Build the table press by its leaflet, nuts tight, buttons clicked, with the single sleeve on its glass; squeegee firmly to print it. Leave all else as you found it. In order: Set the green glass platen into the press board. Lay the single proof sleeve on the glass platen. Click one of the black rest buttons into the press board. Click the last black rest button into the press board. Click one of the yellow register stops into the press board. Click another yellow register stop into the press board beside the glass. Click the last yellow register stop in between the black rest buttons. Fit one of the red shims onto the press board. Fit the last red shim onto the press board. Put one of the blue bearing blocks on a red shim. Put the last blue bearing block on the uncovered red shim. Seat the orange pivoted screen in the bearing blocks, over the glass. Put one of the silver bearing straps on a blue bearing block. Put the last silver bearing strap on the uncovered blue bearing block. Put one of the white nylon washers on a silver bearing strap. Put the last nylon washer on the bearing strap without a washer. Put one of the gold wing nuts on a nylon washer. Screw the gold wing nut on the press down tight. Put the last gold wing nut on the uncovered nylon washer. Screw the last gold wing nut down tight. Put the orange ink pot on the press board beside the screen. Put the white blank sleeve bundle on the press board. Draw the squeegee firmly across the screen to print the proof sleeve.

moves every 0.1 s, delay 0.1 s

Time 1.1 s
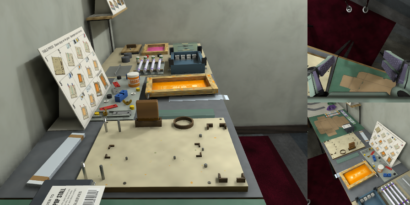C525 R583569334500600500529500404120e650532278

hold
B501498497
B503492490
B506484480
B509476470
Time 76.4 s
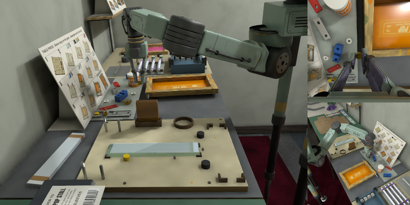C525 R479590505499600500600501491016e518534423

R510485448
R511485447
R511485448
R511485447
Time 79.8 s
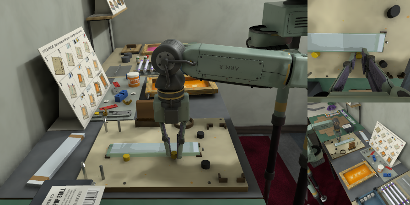C525 R505600393500600500600500492016e593550377

hold
hold
hold
R500498500
R500496500500500500477
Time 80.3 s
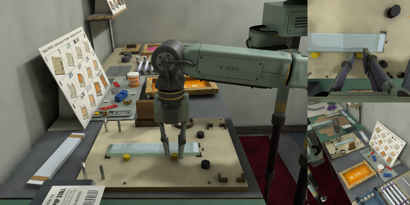C525 R505600393500600500600500492023e593551377

R500496500
hold
hold
hold
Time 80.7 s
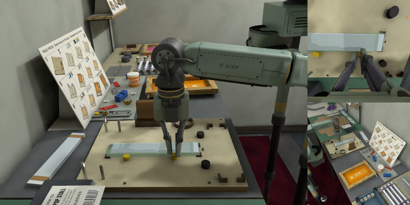C525 R505599393500600500600500492005e593550377

R500503500
R500506500
R500508500
R500508500
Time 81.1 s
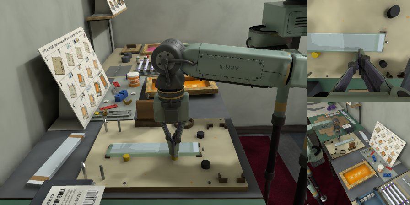C525 R505600393500600500600500492000e593551377

R500509500
R500512500
R500512500
hold
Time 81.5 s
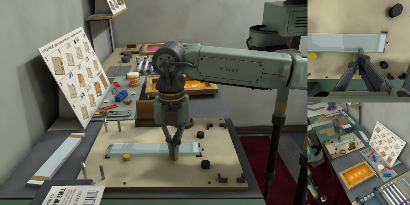C525 R505601393500600500600500492000e593551376

hold
R500501500
R498490502499501500500
R490483511499507500500
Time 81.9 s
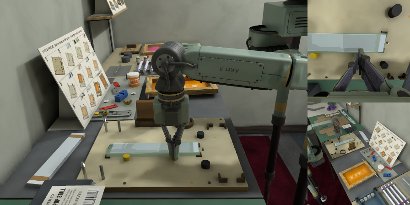C525 R505601393500600500600500492000e593551377

R482480523500515500500
R474482531500520500500
R471481534500523500530
R469479537500525500500
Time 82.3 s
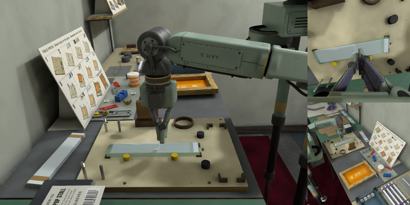C525 R496593404500600500595500469000e584547378

R470480537500524500500
R470481536500524500500
R469480537500525500500
R470480536500524500500
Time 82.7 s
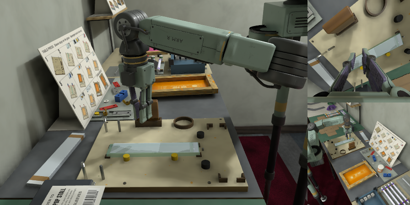C525 R483584419501600499577499437023e565543382

R470482537500524501500
R469491537500524501500
R468501538500525501500
R469513537500524500500
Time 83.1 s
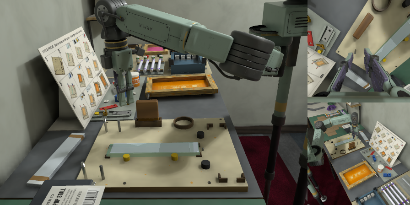C525 R469578435500600499550499413030e547541391

R469520537500524500500
R470523537500524501500
R470524536501524501500
R470523536501522501500
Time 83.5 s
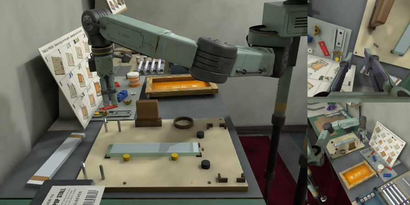C525 R456586450500600499516499401030e531545402

R470524536500520501500
R472522533500512501500
R474520531500506501500
R481515521
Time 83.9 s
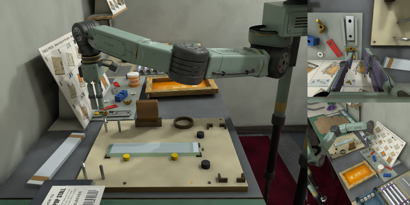C525 R444594463501600500493500400030e518550415

R488510514
R494508506
R498508502
R500507499
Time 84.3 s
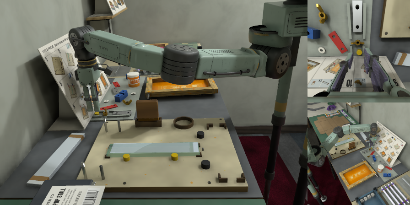C525 R438600470500600500491500400030e513552422

R500505499
hold
hold
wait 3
R500504500
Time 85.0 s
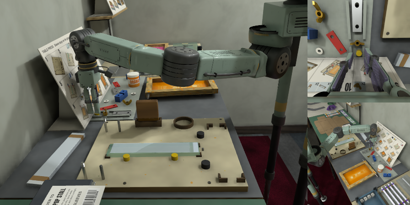C525 R438602470500600500491500400030e513553421

R500508499
R500509499
R500505500
R500503500
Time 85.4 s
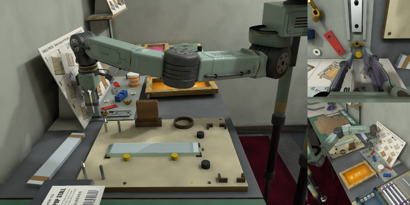C525 R438604470500600500491500400030e513555421

R500503500
R500502500500500500479
hold
hold
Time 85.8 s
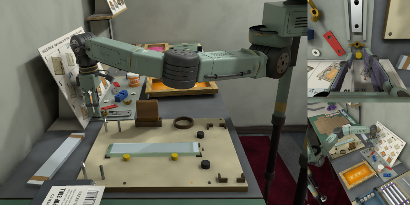C525 R438605470500600500492500400029e513555421

hold
hold
hold
hold
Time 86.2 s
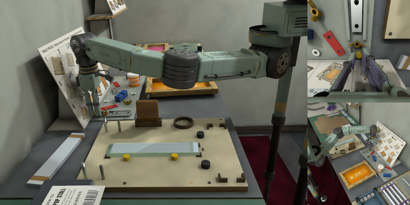C525 R438605470500600500492500400016e513555421

hold
R500492500
R501476499
R509466493500499500500
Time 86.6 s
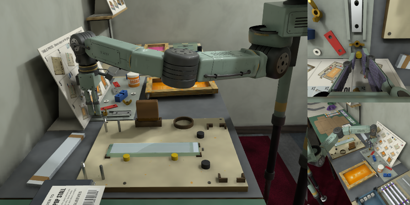C525 R438603470500600500491500400016e513554421

R522466482500498500500
R532471472500497499500
R536474470501496499500
R539474468500496499500
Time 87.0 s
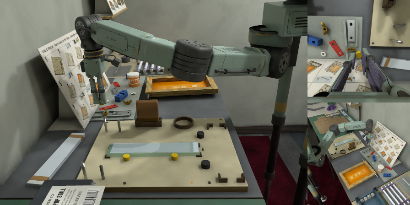C525 R446590463499600500494500400016e520548413

R539474468500496499500e537475469
R537475469500496499500e537473474
R535476471500496499500e536481476
R532481473500497499500
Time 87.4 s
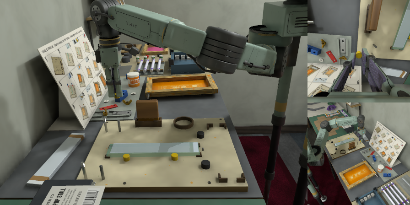C525 R463579450499600499500499400016e535539400

R530488475500497498500
R532493473500496498500
R537497469500496499500
R538501468500496500500
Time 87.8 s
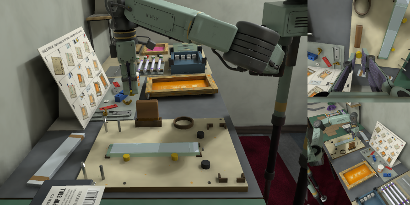C525 R476573440500600499505499400016e549536391

R532505474501497499500
R529510475500497499500
R532516472500497499500e544501486
R537519470500496499500e553496488
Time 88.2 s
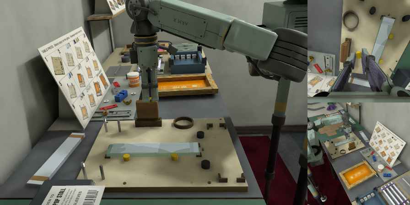C525 R493576426499600499511500401016e566540383

R539521469500496499500e553504489
R538523468500496500500
R538523468500496500500
R538521469
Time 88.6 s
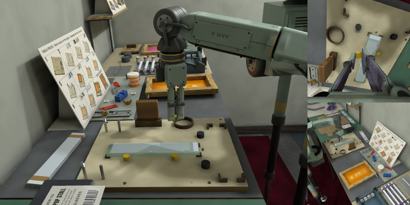C525 R510585413499600500517500401016e589542379

R537522469500499499500
R529520476
R518517485
R508514493
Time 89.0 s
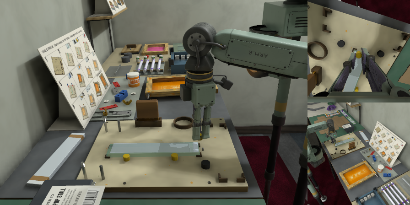C525 R524594402499600500519500402016e609552378

R502512498
R500509500
R500505500
R500503500
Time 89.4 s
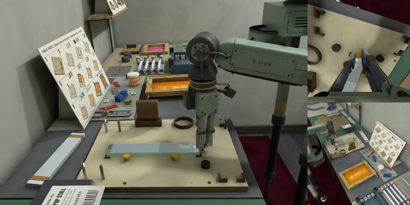C525 R525599401500600500518500402016e611555378

hold
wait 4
R500501500
R500502499
R500502499
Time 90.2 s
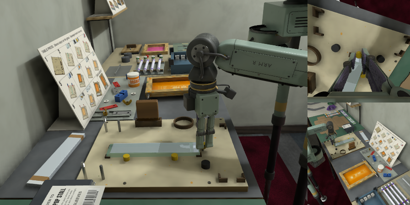C525 R526600401500600500519500402016e611555378

R500502500500500500510
R500502500500500500507
hold
R500500500
